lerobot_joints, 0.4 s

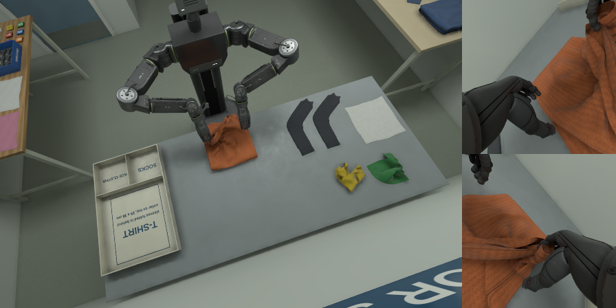R joints 99 45 -116 127 45 -65 88, 460 -113 115, -3 0 -100, 99 16 -4, 60, tips 12 3 105, 18 75 105, 3 75 105, -11 76 102, -23 77 91. L joints 100 41 -116 127 46 -66 91, 460 98 117, -3 1 -100, -99 16 3, 60, tips 13 -3 104, 17 -76 105, 3 -76 105, -11 -76 102, -23 -77 91. Torso joints 712. Base. Camera 1029 -72 1187, -35 5 -93, 30 95 -7
{"right_j1.pos": 98.8, "right_j2.pos": 44.8, "right_j3.pos": -115.8, "right_j4.pos": 127.5, "right_j5.pos": 45.4, "right_j6.pos": -64.8, "right_j7.pos": 88.0, "right_grip.pos": 74, "right_thumb_x.pos": 12.4, "right_thumb_y.pos": 2.8, "right_thumb_z.pos": 104.8, "right_index_x.pos": 17.6, "right_index_y.pos": 75.5, "right_index_z.pos": 105.3, "right_middle_x.pos": 3.2, "right_middle_y.pos": 75.2, "right_middle_z.pos": 105.3, "right_ring_x.pos": -10.8, "right_ring_y.pos": 75.8, "right_ring_z.pos": 102.2, "right_little_x.pos": -23.2, "right_little_y.pos": 76.9, "right_little_z.pos": 91.1, "left_j1.pos": 99.8, "left_j2.pos": 41.0, "left_j3.pos": -116.4, "left_j4.pos": 126.9, "left_j5.pos": 45.7, "left_j6.pos": -66.1, "left_j7.pos": 91.0, "left_grip.pos": 75, "left_thumb_x.pos": 12.6, "left_thumb_y.pos": -3.0, "left_thumb_z.pos": 104.4, "left_index_x.pos": 17.2, "left_index_y.pos": -75.5, "left_index_z.pos": 104.8, "left_middle_x.pos": 3.4, "left_middle_y.pos": -75.7, "left_middle_z.pos": 104.7, "left_ring_x.pos": -10.5, "left_ring_y.pos": -75.9, "left_ring_z.pos": 101.9, "left_little_x.pos": -22.8, "left_little_y.pos": -77.4, "left_little_z.pos": 90.6, "t1.pos": 711.8, "forward.pos": 0.0, "left.pos": 0.0, "turn_left.pos": 0.0}

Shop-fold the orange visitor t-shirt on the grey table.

{"right_j1.pos": 94.8, "right_j2.pos": 42.2, "right_j3.pos": -116.0, "right_j4.pos": 119.7, "right_j5.pos": 41.5, "right_j6.pos": -61.1, "right_j7.pos": 87.6, "right_grip.pos": 74, "right_thumb_x.pos": 12.5, "right_thumb_y.pos": 2.7, "right_thumb_z.pos": 104.8, "right_index_x.pos": 14.6, "right_index_y.pos": 79.1, "right_index_z.pos": 104.6, "right_middle_x.pos": 6.2, "right_middle_y.pos": 70.5, "right_middle_z.pos": 105.2, "right_ring_x.pos": -10.7, "right_ring_y.pos": 75.7, "right_ring_z.pos": 102.2, "right_little_x.pos": -23.0, "right_little_y.pos": 76.4, "right_little_z.pos": 91.1, "left_j1.pos": 95.0, "left_j2.pos": 39.3, "left_j3.pos": -116.0, "left_j4.pos": 119.2, "left_j5.pos": 41.4, "left_j6.pos": -62.4, "left_j7.pos": 89.9, "left_grip.pos": 75, "left_thumb_x.pos": 12.7, "left_thumb_y.pos": -2.7, "left_thumb_z.pos": 104.4, "left_index_x.pos": 17.2, "left_index_y.pos": -75.7, "left_index_z.pos": 104.8, "left_middle_x.pos": 3.5, "left_middle_y.pos": -75.9, "left_middle_z.pos": 104.7, "left_ring_x.pos": -10.5, "left_ring_y.pos": -76.0, "left_ring_z.pos": 101.9, "left_little_x.pos": -22.8, "left_little_y.pos": -77.6, "left_little_z.pos": 90.5, "t1.pos": 710.0, "forward.pos": 0.2, "left.pos": 0.0, "turn_left.pos": 0.0}
